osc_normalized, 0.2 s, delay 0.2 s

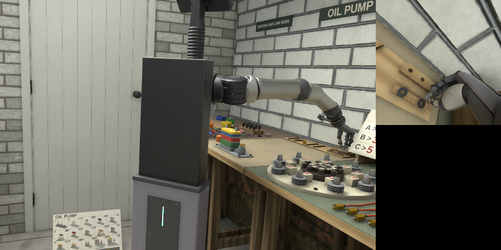R 561 -584 902, 0 0 -100, 51 -86 0, 9, tips 13 29 104, 20 50 106, 6 50 105, -8 34 52. Base. Camera -1117 -467 1203, 91 38 -16, 39 -92 6

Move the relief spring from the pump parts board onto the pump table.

[-0.139, 0.272, -0.006, 0.010, -0.006, 0.043, 1.00, 0.000, 0.000, 0.000, 0.000, 0.000, 0.000, 0.000, 0.000, 0.000, 0.000, 0.003, -0.007, 0.000, 0.000, 0.000]
